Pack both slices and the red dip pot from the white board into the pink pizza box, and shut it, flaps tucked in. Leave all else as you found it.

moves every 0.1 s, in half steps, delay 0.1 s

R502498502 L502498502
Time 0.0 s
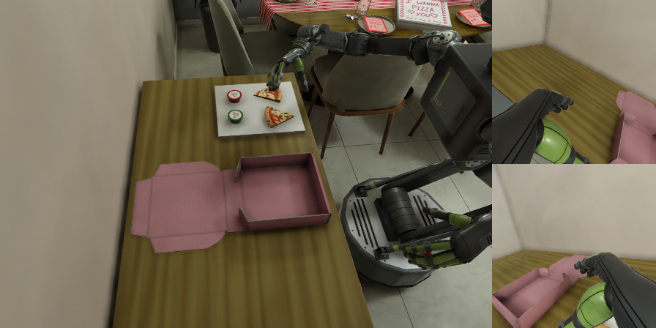C551 R539676469508556418411467469096t515488623i521606624m504606625r487607622l472604602e614690554 L595662335437560548559497581096t515512623i521394624m504394625r487393622l472396602e681697324

R502494502 L502494502
R502482502e500484500 L502482502e500484500
R500468502e500468500 L502466500e500468500
R500454502e498458500 L502452500e500456498
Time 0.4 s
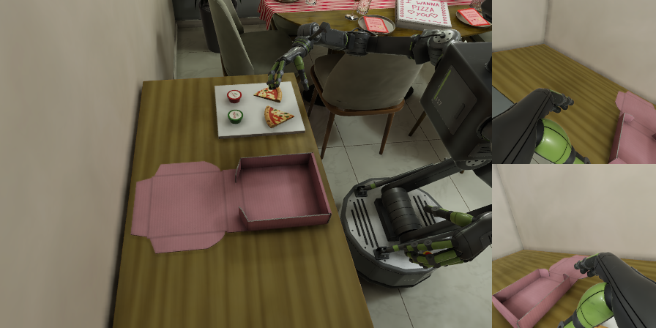C551 R539672469508556418411467469096t515488623i521606624m504606625r487607622l472604602e614687554 L595659335437560548559497581096t515512623i521394624m504394625r487393622l472396602e680693324

R502448502e498456500 L500448502e499450496
R502452500e498456500 L500452502e498454498
R502456500e500458500 L502456502e500458500
R502460502e500460500 L502458502e500462502
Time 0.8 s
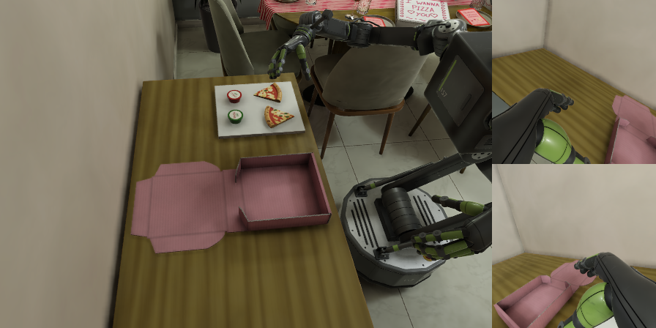C551 R539662469508556418411467469096t515488623i521606624m504606625r487607622l472604602e614677554 L595648335437560549559497581096t515512623i521394624m504394625r487393622l472396602e680683323

R502458502e500460500 L502458502e500460502
R502458502e500458500 L502456502e500460500
R502456502e500458500 L502456502e500458500
R502460502e502460500 L502460502e502462502
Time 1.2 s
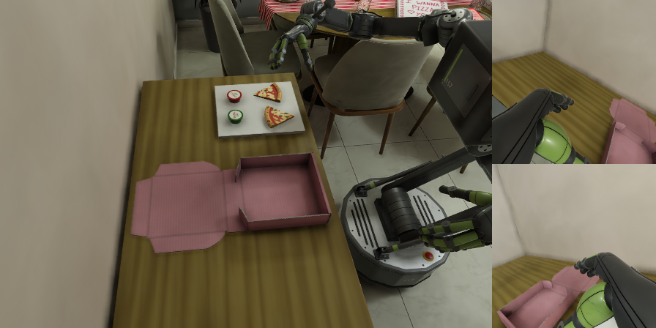C551 R539653469508556418411467469096t515488623i521606624m504606625r487607622l472604602e614668554 L595639336437560549559497581096t515512623i521394624m504394625r487393622l472396602e680674323

R502472502e504466501 L502470502e503474507
hold
hold
R502498500
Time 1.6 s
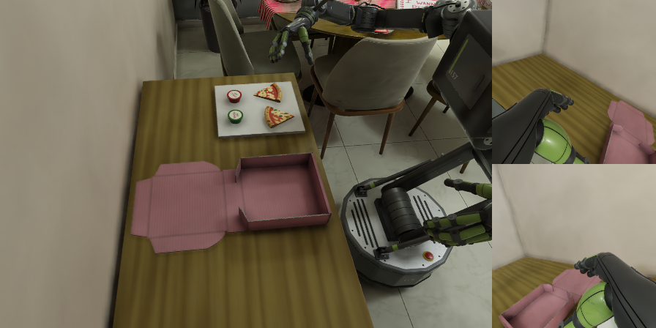C551 R539650469508556418411467469096t515488623i521606624m504606625r487607622l472604602e614664554 L595636336437560549559496581096t515512623i521394624m504394625r487393622l472396602e680671324

hold
hold
hold
B505504499
B514512498
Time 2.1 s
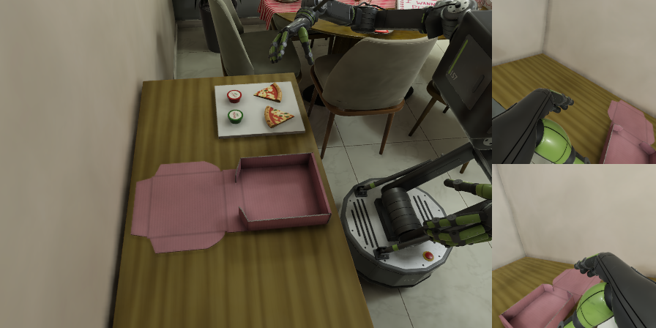C551 R539649469508556418411467469096t515488623i521606624m504606625r487607622l472604602e614664554 L595636336437560549559497581096t515512623i521394624m504394625r487393622l472396602e680671324

B523520497
B532528496
B540534494
B545539493
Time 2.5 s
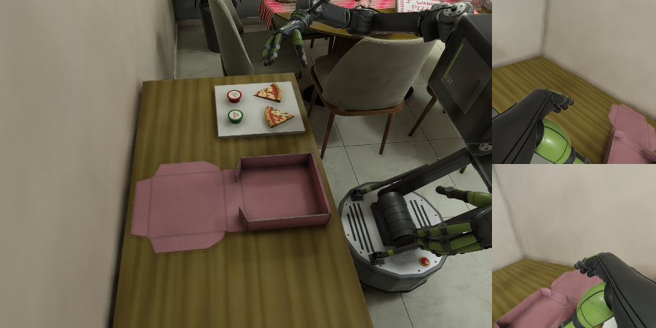C551 R530649461507556418411466470096t515488623i521606624m504606625r487607622l472604602e603664542 L584635327437560549559497580096t515512623i521394624m504394625r487393622l472396602e666671312

R498500500 B548541493
B549542493
B548541494
B544538494
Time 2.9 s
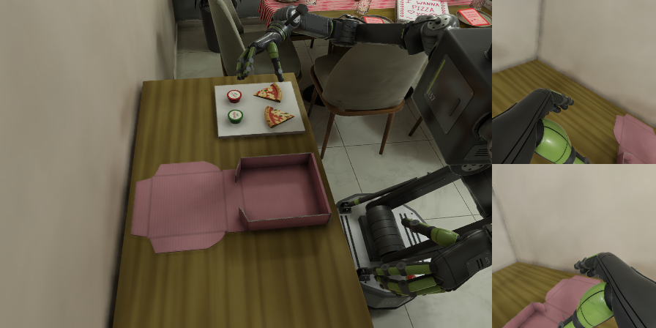C551 R509649444505556418410467471096t515488623i521606624m504606625r487607622l472604602e585664525 L561636309438560551561496579096t515512623i521394624m504394625r487393622l472396602e644671293

B540534494
B533528495
B525522497
B515514498
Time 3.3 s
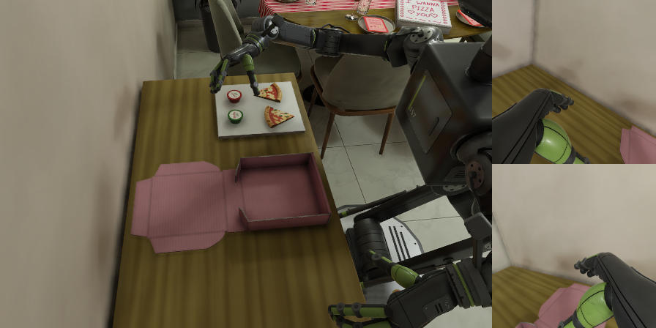C551 R494650432504557418410467473096t515488623i521606624m504606625r487607622l472604602e573664513 L543636296439560552563496578096t515512623i521394624m504394625r487393622l472396602e627671280

B506506499
hold
hold
hold
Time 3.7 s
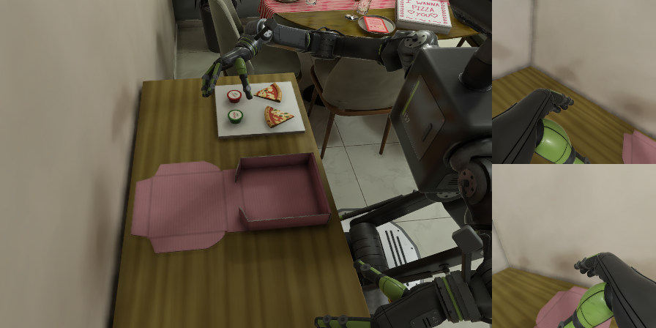C551 R492649430504556417410466473096t515488623i521606624m504606625r487607622l472604602e571664512 L541636294439560552563497578096t515512623i521394624m504394625r487393622l472396602e626671278

hold
hold
hold
hold
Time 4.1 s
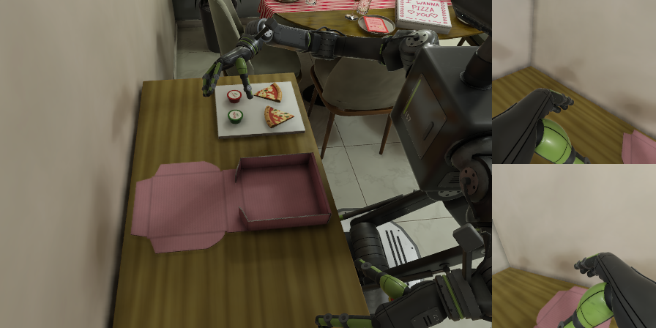C551 R492650430504556418410467473096t515488623i521606624m504606625r487607622l472604602e571664511 L541636294439560552563496578096t515512623i521394624m504394625r487393622l472396602e626671278

hold
hold
Ri501500500r500492501l500499501
Ri502500500m501500500r500462496l502480507
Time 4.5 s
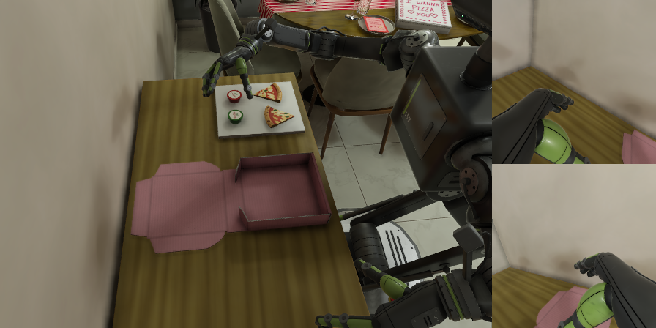C551 R492649430504556418410467473096t515488623i521606624m504606625r487607622l472604602e571664511 L541636294439560552563497578096t515512623i521394624m504394625r487393622l472396602e626671278

R502498500m502500500r502437471l505448499
Ri502500500m502500500r502445450l507437472
Rr502471451l505457452
Rr501494471
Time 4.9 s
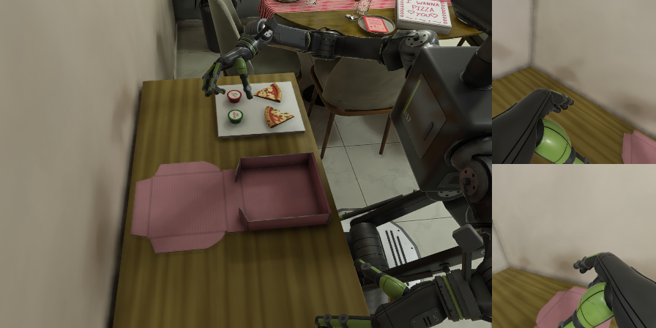C551 R492649430504556418410467473096t515488623i523605624m506606625r489541585l478544591e571664511 L541636294439560552563497578096t515512623i521394624m504394625r487393622l472396602e626671278

hold
Rr501501497
R507506507504496503500t500511501i500492501m500488500r500501498l501500498 L499500504498502502500
R518518515511492506500t500512501 L494506509493506503500
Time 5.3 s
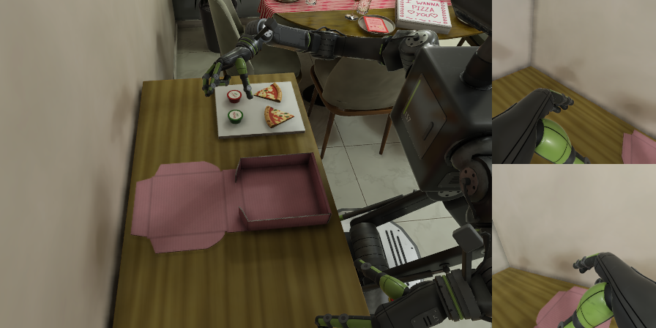C551 R492650430504557418410467473096t515488623i524605624m506606625r490540567l478539561e571664511 L541636294439560552563497578096t515512623i521394624m504394625r487393622l472396602e626671278

R526532525519486507500t500508501i500493501m500489500 L488512514488512502500
R535540532525482510500t500504500i500495500l500500499 L481516517481516503500
R539546537528480513500t500504500i500498500 L478518521479518505500
R541550537530478513500t500512501i500495501m500496500r500500498l500500498 L478520523479520507500
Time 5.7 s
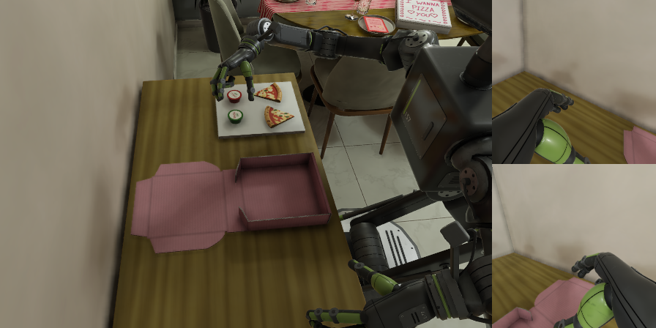C551 R498658436508569428416466458080t515499624i524595626m506594625r490540566l479539560e575664515 L537640297443565551570506571096t515512623i521394624m504394625r487393622l472396602e626672279

R541550535530478513500t500504500i500499500m500498500r501500500l500500499 L478522523479520507500
R541550535530478513500t500498500m500501500r500500501l501500500 L476522520477520506500
R541550535530478513500l500500501 L476520520477518506500
R541550535531478511500 L478520521479518507500
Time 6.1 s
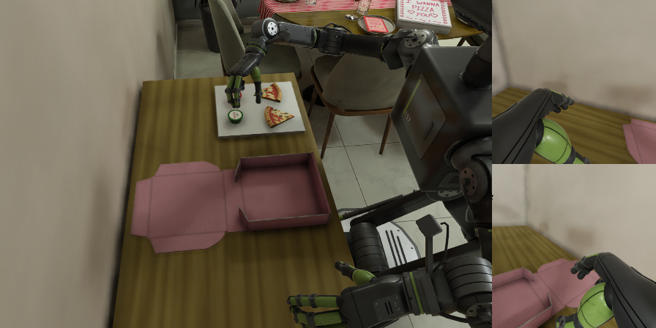C551 R505668443511582444426469440072t515505625i524593626m506592625r490540565l479539559e579664518 L533644301447570548578519560096t515512623i521394624m504394625r487393622l472396602e626673279

R541550535531478511500t500498500 L478522521479520505500
R541552535530478513500 L478522521479520505500
R541552533528478513500 L478522523479518507500
R541552533529478511500 L478522523479518507500
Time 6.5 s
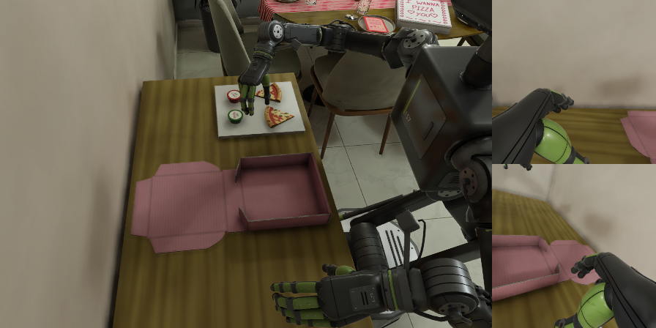C551 R515682452509595469441480422078t515500625i524594626m506594625r490540566l478539560e586663523 L527650305451576543585531542096t515512623i521394624m504394625r487393622l472396602e626673279

R541552535530478513500 L478520521479520505500
R541552533530478513500 L479520519479520505500
R538546530527480510500 L481518517481516505500
R531536523521484507500e522486516 L486512514487510504500
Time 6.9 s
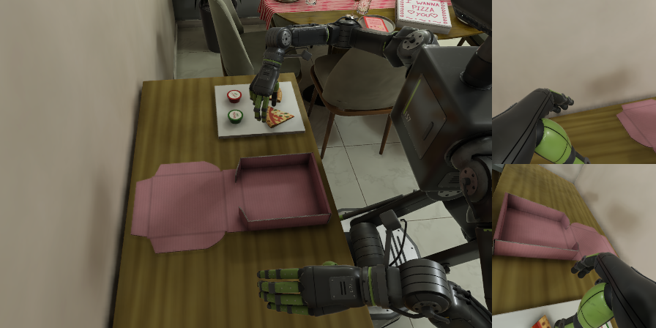C551 R522692459504599489455492411078t515500625i524594626m506594625r490540566l478539560e591662526 L522655309454580538589539525096t515512623i521394624m504394625r487393622l472396602e625671278

R520522515513490506500 L492506509491506503500
R509508508506496503500
hold
hold
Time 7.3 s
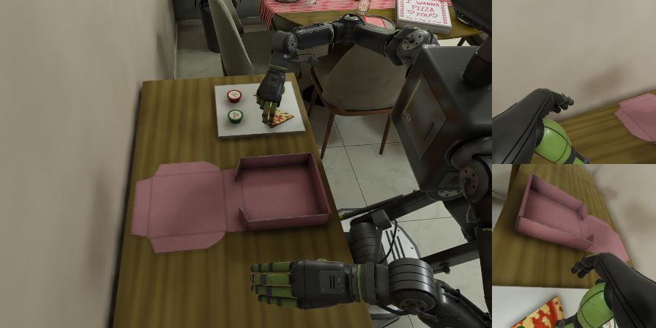C551 R526698463500600500462500407078t515500625i524594626m506594625r490540566l478539560e594660529 L520657311454582535589542518096t515512623i521394624m504394625r487393622l472396602e624670278

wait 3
R502498500 L502496502
L504496503
hold
R502498500
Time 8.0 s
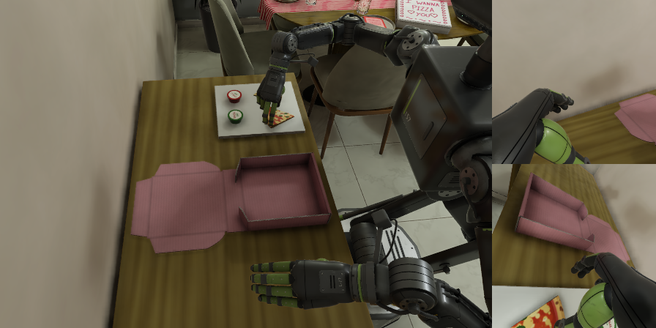C551 R526698463500600500462500407078t515500625i524594626m506594625r490540566l478539560e594660529 L520657311454582535589542518096t515512623i521394624m504394625r487393622l472396602e624670278

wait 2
Lt500503499i500496498m500498499
Lt500511495i500486493m500491496r500495498l500498499
Lt500518489i500481488m500485491r500489494l499493495
Lt504521485i500480486m500484489r500480487l498485488
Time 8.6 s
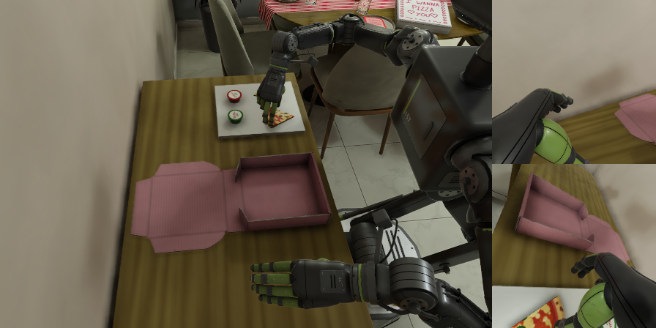C551 R526698463500600500462500407078t515500625i524594626m506594625r490540566l478539560e594660529 L520657311454582535589542518096t515518621i521389622m504389623r487391621l472395602e624670278

Lt500514488i500486487m500485487r500484488l498483485
Lt501508493m500489491r500491492l499488488
Lt497503497r500494494
Lt499501499l499496495
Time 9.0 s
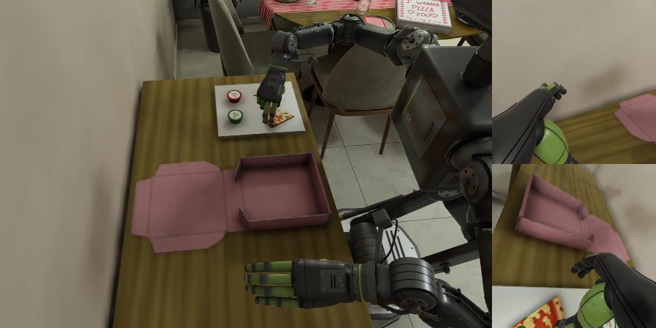C551 R526698463500600500462500407078t515500625i524594626m506594625r490540566l478539560e594660529 L520657311454582535589542518096t516536607i521371607m504370609r487373608l471379589e624670278

R502502500 Lt499500499r500496497l499497496
R498518498
R497536495 Ll499497496
R495542493 Ll499497496
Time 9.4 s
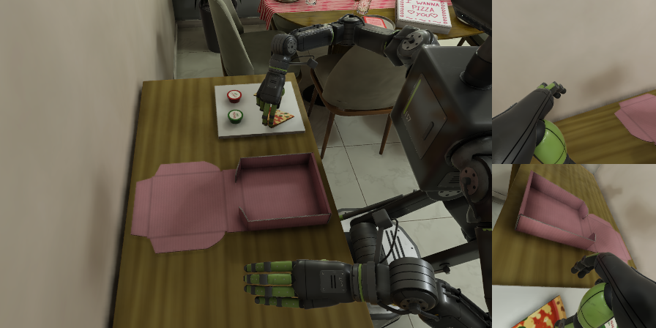C551 R526702463501600500462500407078t515500625i524594626m506594625r490540566l478539560e594661528 L520657311454582535589542518096t515536606i521370607m504370609r487369605l470378587e624670278

R495540495
R498534498
R500526500
R502520500
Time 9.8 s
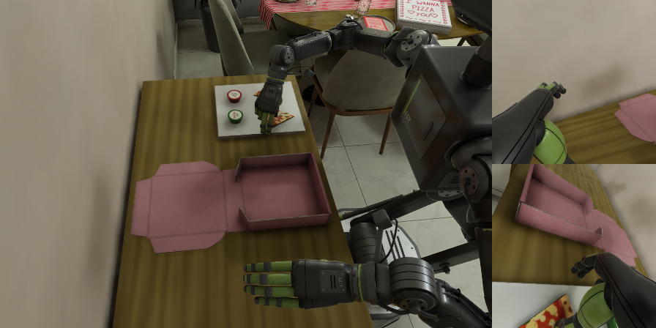C551 R525709462500600500462500407078t515500625i524594626m506594625r490540566l478539560e594664527 L520657311454582535589542518096t515536606i521370607m504370609r487369605l470377586e624670278

R500518500
hold
R502508502 L500498502
R502508502
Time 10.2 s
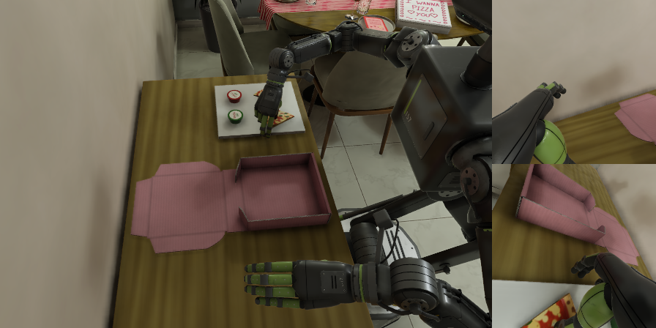C551 R525711462500600501462501407079t515499624i524594626m506594625r490540566l478539560e593665526 L521657311454582535589542518096t515536606i521370607m504370609r487369605l470377586e624670278

Rt500502500
R502508500500500500500t500506500i500495500m500494500 L500498502498502502500
R502508498506500499500t500512500i500489500m500488500 L495504507493506503500
R503506494513500494500t500513500i500489500m500488500 L488512512489510502500e499486494
R502508488515500492500t501514501i500489500m500488500 L479518515483516503500
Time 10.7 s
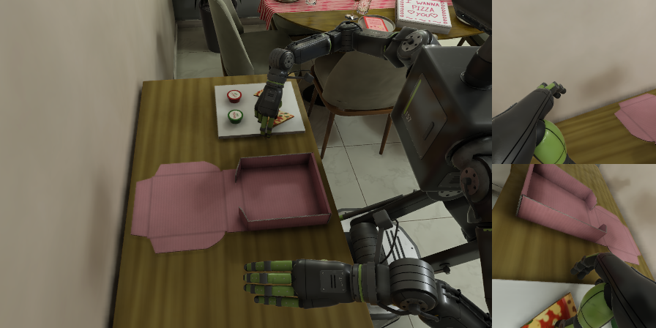C551 R525711462501600505462505408068t514503624i524586626m506586625r490540566l478539560e591665525 L520658312454582534589544514096t515536606i521370607m504370609r487369605l470377586e624669277

R501510484520500491500t501513501i500489500m500488500 L475522518479520505500
R503512480522500489500t501512500i500488500m500488500 L472524522477520506500
R505514481522500489500t501498500i500487500m500502500 L472526522477520506500
R505512483520500491500i500487500 L474524522477520506500
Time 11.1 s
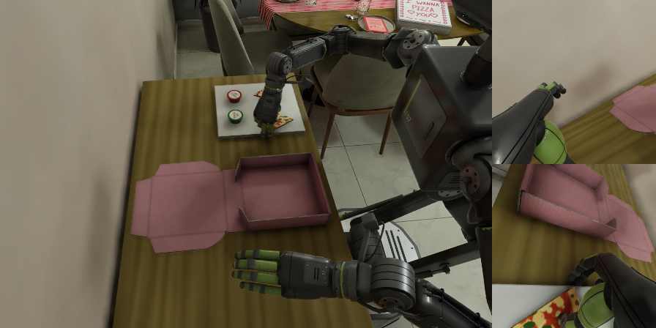C551 R525713459508598521463522410046t513512625i524572626m506572626r490540566l478539560e583667520 L514663315456585527588547494096t515536606i521370607m504370609r487369605l470377586e620664275

R503510482517500493500t502504499i500499499m500497499r500500499 L474524522477522506500
R505506483513500494500t503512500i499501499m500491499r500500497l501500498 L476524524477522506500
R507504483511500496500t502516499i499501499m500491499 L476524524475520506500
R505502485509500495500t502515499i500498499m500494499r500500497l501501497 L476524524477520506500
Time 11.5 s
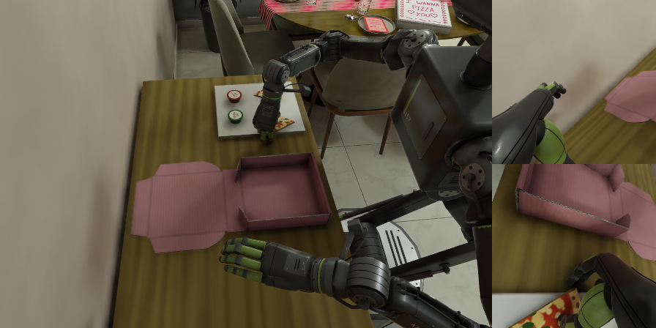C551 R526714456512594531464534413043t514510624i523566625m506570624r490540565l478539559e578668516 L509668319456587520584548474096t515536606i521370607m504370609r487369605l470377586e616663276

R505502485509500495500t501513499i500497500m500495500r500500497l501500497 L476524524477522506500
R504502488509500495500t501512499i500496500m500496500r500500497l501500497 L476524524477522506500
R504502490511500496500i500496500m500496500r500500497l500500498 L476522524477522506500
R505504497513500494500t501500500i501499501m501498501r500500505l500500504 L478524525477522506500
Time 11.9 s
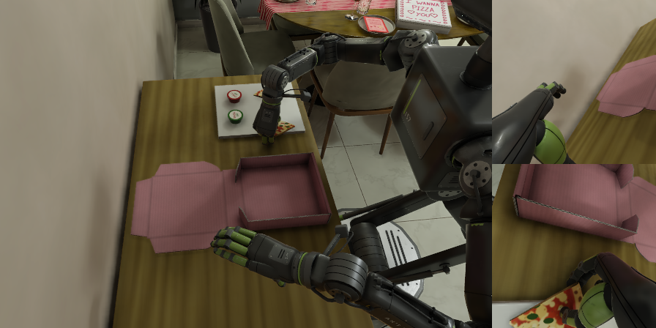C551 R526714453516591539466542416027t514520624i523562624m506563624r490540561l479539555e573668511 L502675324454588510575544451096t515536606i521370607m504370609r487369605l470377586e606667279

R504504499513500494500t501503500i500502501m500501501r500500505 L478524525477520506500
R504502501515500492500t501508499i500499500m500499500r500501503l500500502 L478524525475520506500
R504504503520500491500t502514498i500498499m500497499r500500497l500500497 L476522524475522506500
R503504505522500491500i500497499m500496499r500500497l501500497 L476524524477522506500
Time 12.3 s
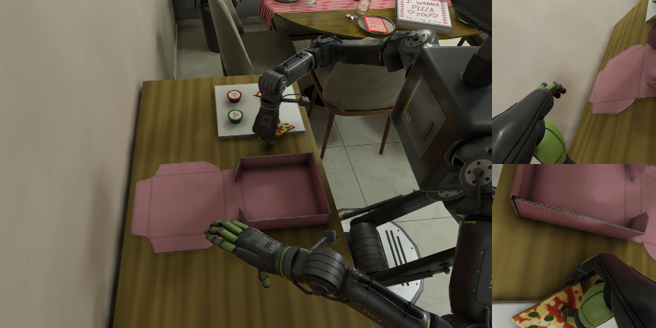C551 R527714453520585549468553422022t515523624i523561625m506560624r490540565l479539558e568668506 L497681329451587501563537432096t515536606i521370607m504370609r487369605l470377586e598670283

R505504507519500493500t501510498i500497499r500500497l501501498 L478524525477520506500
R505502507511500496500t501508499i500497500m500498500r500500497l501501498 L478522525477520506500
Rl500500498 L478520523479520507500
R503500505t500507499i500497500m500499500r500500497l500500498 L483518519483516505500
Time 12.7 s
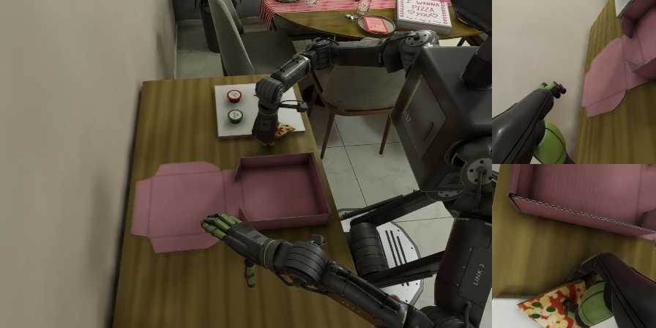C551 R527714453523578558470562428011t516531623i523557624m506556623r490540561l479540555e566667503 L491686334447585495550526418096t515536606i521370607m504370609r487369605l470377586e592672288

R504498503t500507499i499497500m500497500r500501497l500500498 L490512515488512502500
Ri499496500l500501498 L497504508492506501500
Rt501507498i499496499m500496499l500501498
Ri500497499m500497499r499501498 L502498500
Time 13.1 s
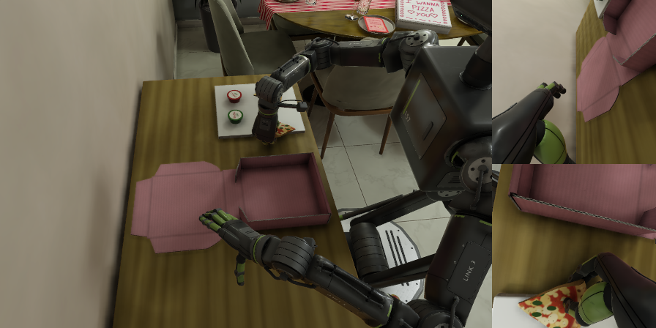C551 R527713454523578558470563428008t515532623i523555625m506555624r490541558l479541552e566667503 L489689336445583491544520412096t515536606i521370607m504370609r487369605l470377586e589672289

Rt500504499m500498500l500501499
R502498500t500502500i501500500m500500501r499501500 L500500502
R502486500r500501502l500500501 L495506507493506503500
R502468500500502500500r500500502l501499502 L488512514485512504500
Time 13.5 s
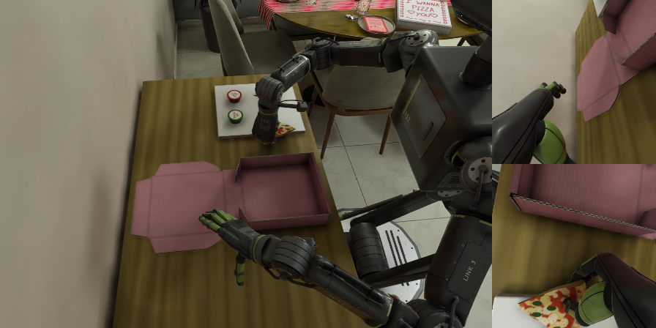C551 R527713454523578558471563428008t515532623i524555624m506555624r490542557l478542551e566667503 L489689336445583491543520412096t515536606i521370607m504370609r487369605l470377586e589672289

R503452494500506500500m500499500r500500502l501499502 L480520521479518505500
R502438488498508502500l501499502e484466499 L476526524475522506500
R504428478495514503500r500500501e479448503 L473530526473524506500
R505420470493520503500i499498501r500500501e476440498 L474532524472524508500
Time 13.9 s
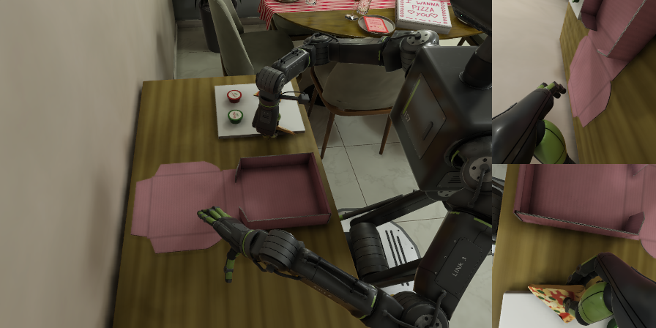C551 R527700451526579555465561429007t515533624i524555624m506555625r490542559l479540554e563660503 L483695341440578486528504404096t515536606i521370607m504370609r487369605l470377586e582673295

R509424459494522501500e473438490 L477550519477520506500
R510430449496524501500i499498500m500498499e473442481 L482568509483516505500
R516446436496526501500t500503500i500498499m500497499e472446473 L489568502
R525462423498528502500e470460461 L496556497
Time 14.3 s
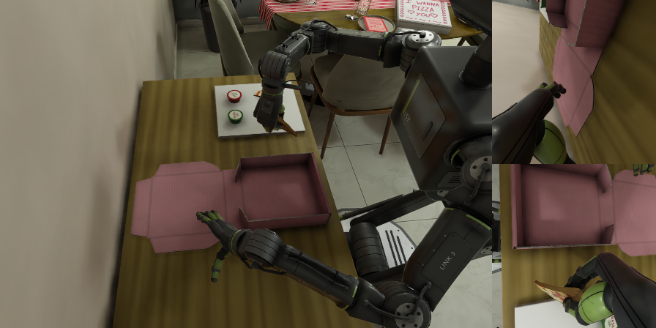C551 R530686440534582547452558434007t515533624i523554625m506554625r490542560l479540554e557647500 L478708343435574483516492402096t515536606i521370607m504370609r487369605l470377586e579676300

R530478416500528502500 L500544498500500500500
R530488412500528500500 L502530500
R528496413498528500500t500504499i500498499e473480443 L502516500
R526500415498526500500e475480439
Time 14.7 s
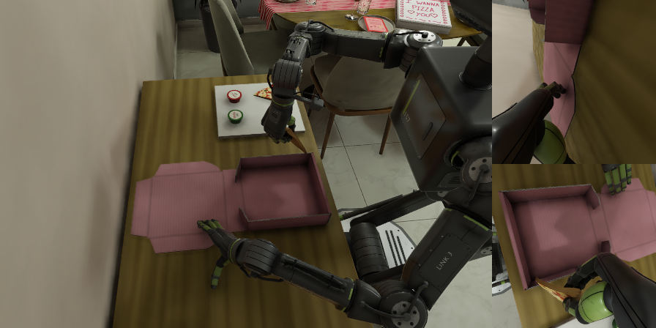C551 R535684423541582540441557444006t515533624i524554625m507554625r490542560l479540554e552645491 L478716343435574483516492402096t515536606i520370607m504370609r487369605l470377586e580679301

R522506416500526500500e478490436
R515514417500526500500i499498500e481504430 L502498502
R509520420500524500500
R507520420500524500500 Li502500501
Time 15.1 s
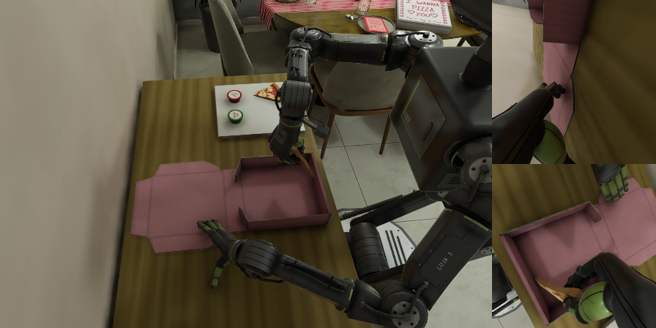C551 R539686402549582530430558458006t515533624i524554625m507554625r490542560l479540554e546643473 L478716343435574483516492402096t515536606i520370606m504370609r487369605l470377586e580679301

R507522422498524500500m500497499 Li502501501
R506524426498522502500
R503536442500518502500l500500501 Li502501501
R500546460500512500500i500497499 Li503501501
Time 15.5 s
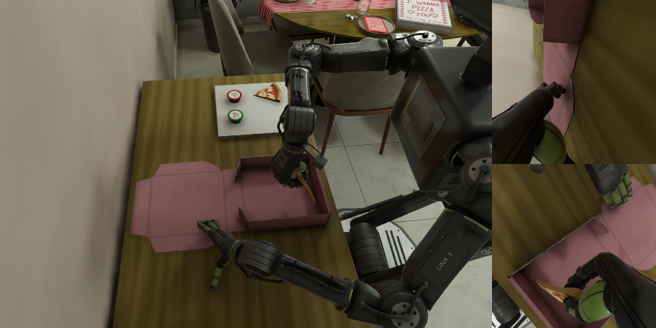C551 R540691387553582523424557468005t515533624i523554625m507554625r490542560l479540554e545645462 L478716343435574483516493402096t515536606i520370607m504370609r487369605l470377586e580679301

R495550479
R489550490
R484546497500500502500
R483540495497500504500
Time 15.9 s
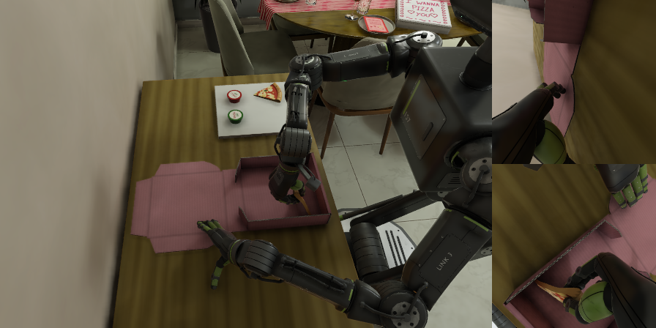C551 R538704382554582521424558471005t515533624i524553625m507554625r490542560l478540555e546652455 L478716343435574483517493402096t515536606i521370607m504370609r487369605l470377586e580679301

R485534495497500508500
R490534498496500510500e502510500
R494528499496500510500 Li503501501
R498522502496500510500
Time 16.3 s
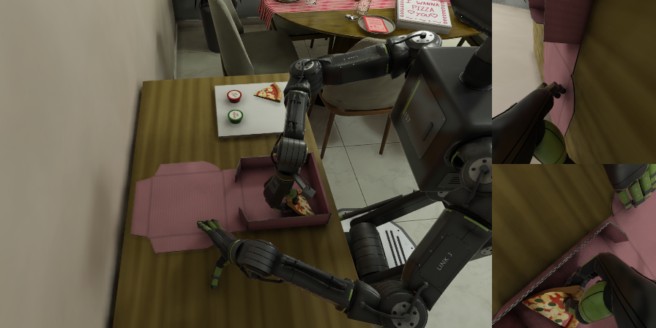C551 R535711381549585519421553470005t515533624i524553625m507554625r490542560l478540555e547655455 L478716343435574484517493402096t515536606i521370607m504370609r487369605l470377586e580679301

R502512502
R502504502497500504500
hold
hold
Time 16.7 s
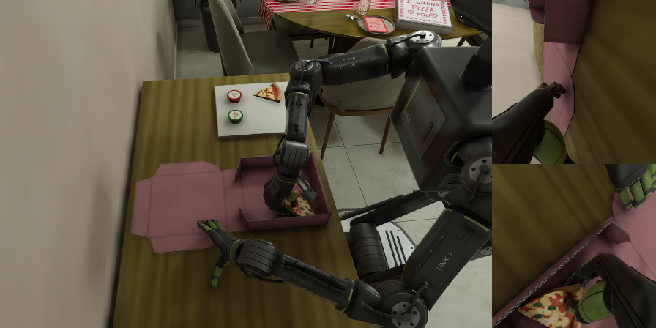C551 R535713381547587518419550469005t515534624i524553625m507554625r490542560l478540555e547656456 L478716343435574484517493402096t515536606i521370607m504370609r487369605l470377586e580679301

hold
hold
hold
R501498504
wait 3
R500498500499500506500t500501500i500502500m500501500r500499501 L502502500i503502500
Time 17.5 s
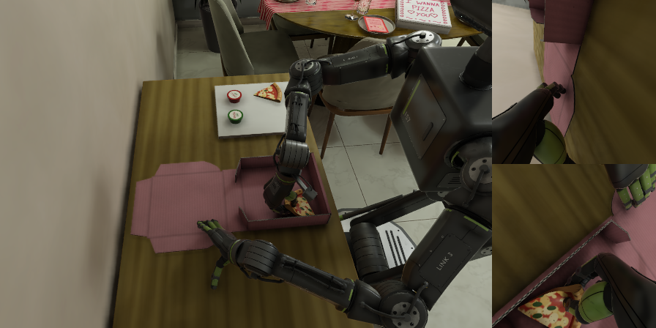C551 R535713381547587518419550469005t515534624i524553625m507554625r490542560l478540555e547656456 L478716343435574484517493402096t515536606i521370607m504370609r487369605l470377586e580679301

R498494500496500514500t500487501i501517502m500517502r500499503l500500502 L502506502
R496492501493500517500t500472501i501532501m500530501r500498504l501499504
R496494499493500519500t500468500i500532500m499532500 Li504502502
R490498498492502523500i501532499m499527499r500499503 L502504500
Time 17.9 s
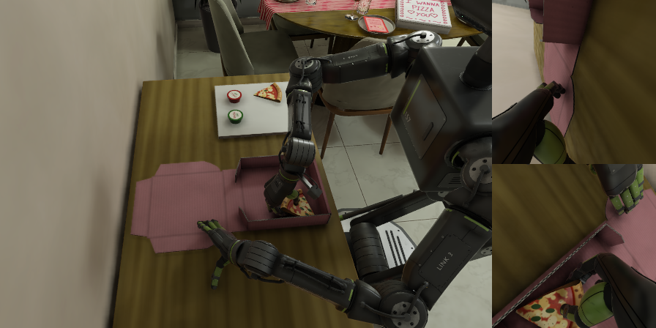C551 R534712380536592514414539467047t515511625i524571626m507575626r490540564l479539558e547655459 L478716343435574484517493402096t515536606i520371606m504370609r487369605l470377586e580679301

R486496498489500529500i500530497m499523498r500500502l500500501
R494464501490488525500i499527497m500522498l500500501 Li505501502
R505426505491476519500t500499500i498519496m500512498e493458531 L502504500496502499500
R512408516492470515500i499499500m500499501
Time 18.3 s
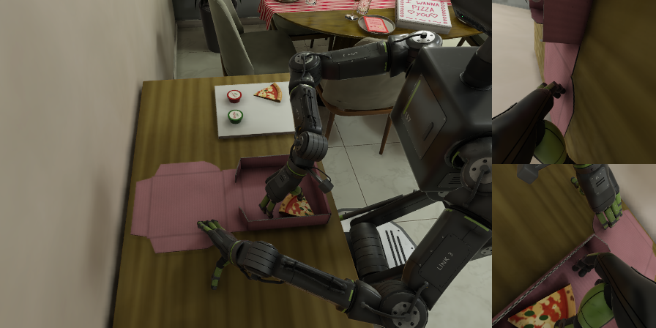C551 R531707380520598509411522460085t515500624i523602624m506600624r490540566l479539559e547654462 L478716343435574484517494402096t515536606i520370606m504370609r487369605l470377586e580679301

R513414531492466511500i501491502m500493501
R511444558493464507500i501489503m500493502
R507474582495464503500
R504494598496464501500 Li506502501
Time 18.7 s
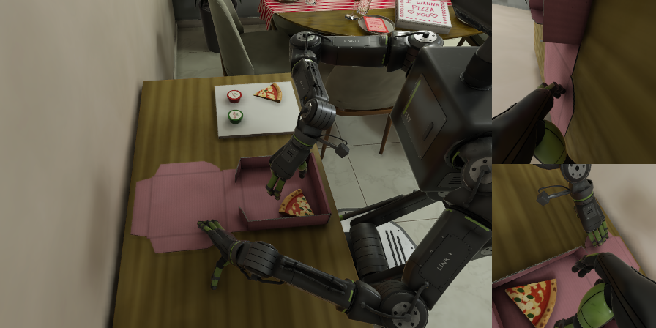C551 R533692391510599508425513435079t515500624i524594625m506594625r490540566l479539560e548645481 L478716343435574485516494402096t515536606i520370607m504370609r487369605l470377586e580679301

R504498602496464499500i500499500e544498615
R506500600496464499500e552496606
R506498600496462501500e561496601
R504498600496462501500 Li506501502
